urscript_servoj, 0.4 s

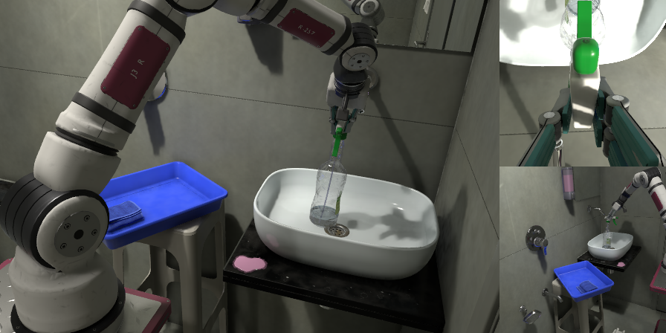R joints 23 32 -26 85 51 52 -71, 880 -348 1040, 56 5 -82, -2 100 5, 19. Torso joints 338. Camera -118 -404 1382, 87 24 -43, 29 -96 5
servoj([0.4003, 0.5574, -0.4460, 1.4872, 0.8959, 0.8990, -1.2349])
rq_move(215)
set_torso([0.338])

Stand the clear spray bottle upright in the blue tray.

servoj([0.3757, 0.5123, -0.4739, 1.4345, 0.8293, 0.9639, -1.1482])
rq_move(255)
